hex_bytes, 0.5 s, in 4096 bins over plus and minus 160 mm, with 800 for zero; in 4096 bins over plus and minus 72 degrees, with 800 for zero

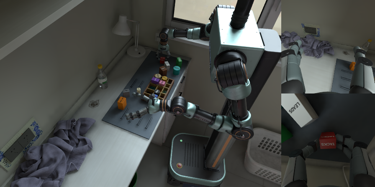R 170 1155 1431, 0 100 0, -97 0 23, 35, tips 0 -27 145, 12 25 147, -12 25 147. L -54 856 691, -96 19 18, 19 0 98, 126, tips 0 75 145, 12 -74 147, -12 -74 147. Base. Camera 1210, -1 74 67, 100 1 0

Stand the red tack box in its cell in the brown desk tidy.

8197F85EC8027FF865D71800812804800800800800800800800800800800800800000800800800800800800800800800800800800
